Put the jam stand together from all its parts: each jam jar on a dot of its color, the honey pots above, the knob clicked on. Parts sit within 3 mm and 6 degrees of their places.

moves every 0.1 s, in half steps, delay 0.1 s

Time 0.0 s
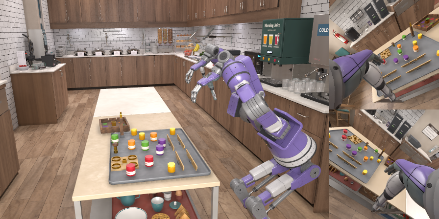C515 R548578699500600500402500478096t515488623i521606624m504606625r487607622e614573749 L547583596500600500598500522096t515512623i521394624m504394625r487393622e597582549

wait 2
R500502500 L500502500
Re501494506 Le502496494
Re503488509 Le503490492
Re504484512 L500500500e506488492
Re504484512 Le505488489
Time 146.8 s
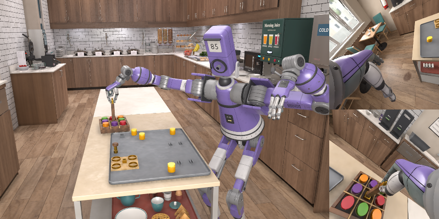C515 R408611706498600499403498476002t515534624i516557625m506545563r490543556e497587740 L612583529500600500565500576096t515512623i521394624m504394625r487393622e682582568

hold
hold
hold
hold
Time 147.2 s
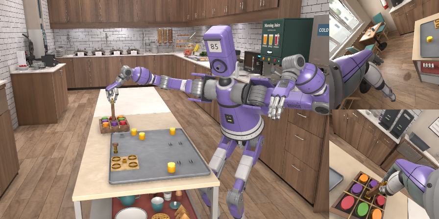C515 R408611706498600499403498476002t515534624i516557625m506545563r490543556e497587740 L612583529500600500565500576096t515512623i521394624m504394625r487393622e682582568

hold
R502500501502502501500
hold
R503502499502502501500
R503504499502500501500
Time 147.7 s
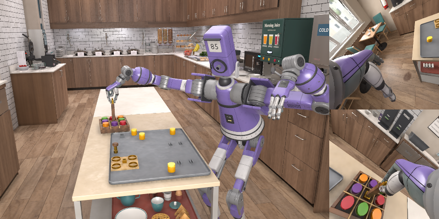C515 R408611706498600499403498477002t515534624i516557625m507545563r490543556e498587740 L612583529500600500565500576096t515512623i521394624m504394625r487393622e682582568

R500508500501500503500
R500508500
R500506500
hold
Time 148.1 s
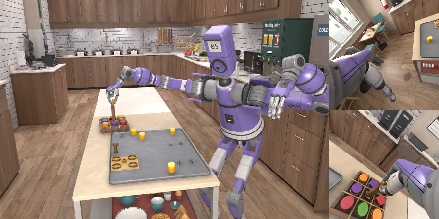C515 R409612706496600500403496477002t515534624i516557625m507545562r490543556e499587741 L612583529500600500565500576096t515512623i521394624m504394625r487393622e682582568

hold
hold
R500506500
R500512500
R500520500
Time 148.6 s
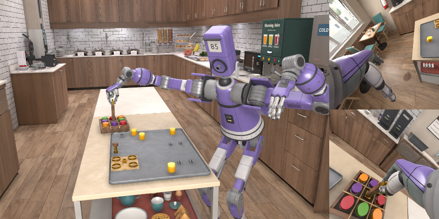C515 R409614706496600500403497477002t515534624i516557625m507545562r490543556e499587741 L612583529500600500565500576096t515512623i521394624m504394625r487393622e682582568

R500522500
R500520500
R500514500t502511496i502489496
Rt501504499i501496499
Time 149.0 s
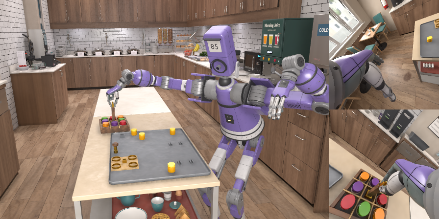C515 R409618706496600500403496477002t515534624i516557625m507545562r490543556e500588742 L612583529500600500565500576096t515512623i521394624m504394625r487393622e682582568

R500504500t500499500i500501500
Rt500499500i500501500
Rt500498500i499502500
Rt500498500i499502500
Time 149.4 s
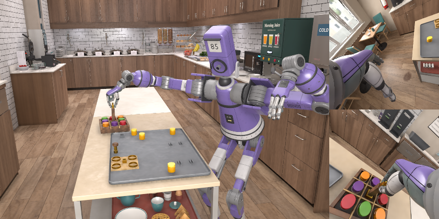C515 R408619705496600500403496477005t515532624i516559626m507545562r490543556e500588742 L612583529500600500565500576096t515512623i521394624m504394625r487393622e682582568

Rt500496500i499506500m500500502r500499502
Rr500499505
Rt500498500m500499507r500499505
R500498500m500499504r500499505
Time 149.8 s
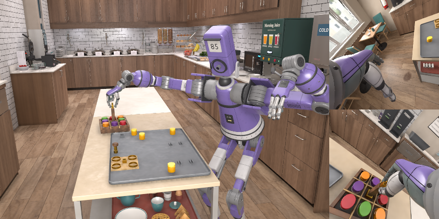C515 R409619706496600500403496477011t515528624i515565626m507545565r490542560e500588742 L612583529500600500565500576096t515512623i521394624m504394625r487393622e682582568

R500488500m500499507r500499505
R500474500t500497500i500503500m500500505r500499504
R501454498t500495500i500505500m500500505r500499503
R505442486r500499502e482496488
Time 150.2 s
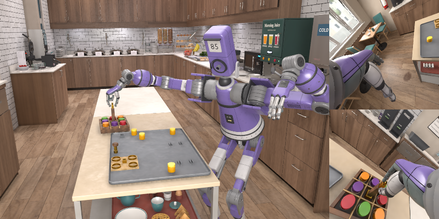C515 R409613705496600500403496477015t515526624i515568626m507544573r490541565e499587741 L612583529500600500565500576096t515512623i521394624m504394625r487393622e682582568

R513458449501500498500e478496483
R522484411e481494482
R527506393501502498500e479494481
R531518390
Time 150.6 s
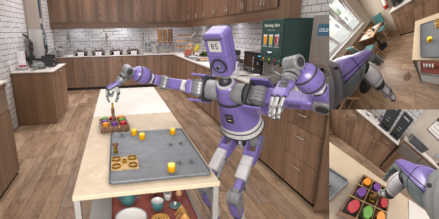C515 R412608693497600500403497477018t515524624i515570626m507544574r490540566e495586737 L612583529500600500565500576096t515512623i521394624m504394625r487393622e682582568

R530524392
R530524392
R527526393498502499500
R529524394
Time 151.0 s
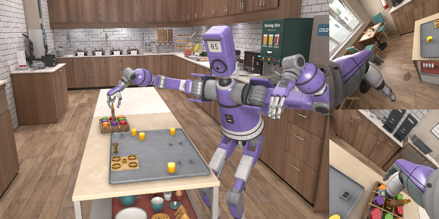C515 R419613667497600500402497478018t515524624i515570626m507544574r490540566e489584731 L613583529500600500565500576096t515512623i521394624m504394625r487393622e682582568

R528524395
R528524391501500498500
R528524391501502498500e460490431
R528524391e463488426 Le502498504
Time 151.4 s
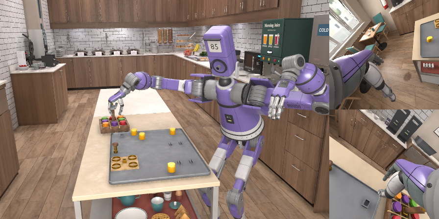C515 R425618645498600501402498480018t515524624i515570626m507544574r490540566e481583718 L612583529500600500565500576096t515512623i521394624m504394625r487393622e682582568

R529524394e466490426
R529524394498502499500e470496419
R530522392e473496412
R530524392e478498408
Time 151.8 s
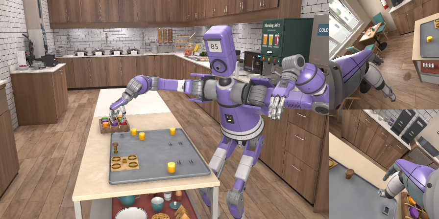C515 R430623625499600500402499481018t515524624i515570626m507544574r490540566e474581701 L613583529500600500565500576096t515512623i521394624m504394625r487393622e682582568

R531524390e483500404
R529524394500502500500e490502404
R528522391
R527522393
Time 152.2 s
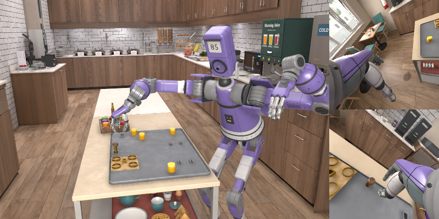C515 R437628602499600500402499482018t515524624i515570626m507544574r490540566e472582679 L612583529500600500565500576096t515512623i521394624m504394625r487393622e682582568

R528526395498500499500
R528524395498502499500
R529528397e527508393
R525530406
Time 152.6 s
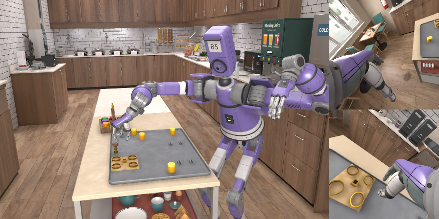C515 R443633580500600500402500483018t515524624i515570626m507544574r490540566e476584657 L612583529500600500565500576096t515512623i521394624m504394625r487393622e682582568

R518534430
R512538455
R505532479
R502526494
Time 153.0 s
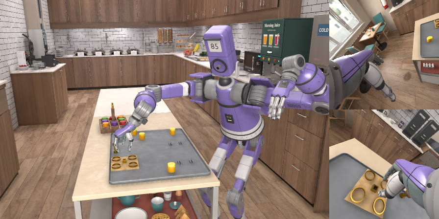C515 R446641566500600500402500483018t515524624i515570626m507544574r490540566e481588646 L612583529500600500565500576096t515512623i521394624m504394625r487393622e682582568

R500514500
hold
R500502500
hold
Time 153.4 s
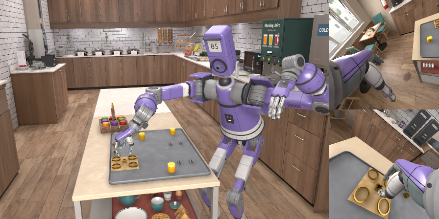C515 R446643566500600500402500483018t515524624i515570626m507544574r490540566e481589646 L612583529500600500565500576096t515512623i521394624m504394625r487393622e682582568

hold
R499502502
R499506502
R499514502501502498500
R499526502
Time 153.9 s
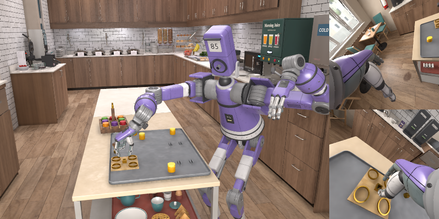C515 R446644566500600500401500483018t515524624i515570626m507544574r490540566e481590646 L612583529500600500565500576096t515512623i521394624m504394625r487393622e682582568

R500536500t500503500i500496500
R500530500t500505500i500494500
R500520500i500494500
R500510500t500504500i500494500
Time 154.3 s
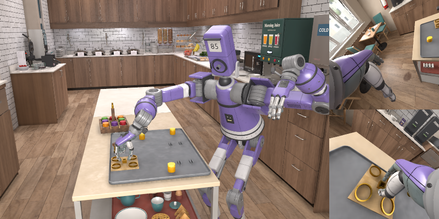C515 R446650566500600500401501484013t515527624i515566626m507544574r490540566e481593645 L612583529500600500565500576096t515512623i521394624m504394625r487393622e682582568

Rt500503500i500494500
Rt500503500i500496500
Rt501502500i501495499
R500500500t501506498i502491497m500500499r500500498
